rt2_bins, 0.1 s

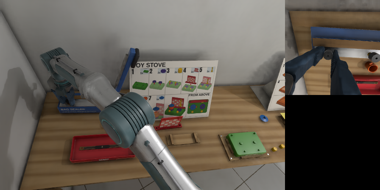R 756 73 82, 0 1 -100, -76 -65 -1, 24. Base. Camera 219 172 752, 43 -46 -78, -65 -76 9

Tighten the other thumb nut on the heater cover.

0 127 130 128 128 128 91 254 128 128 128
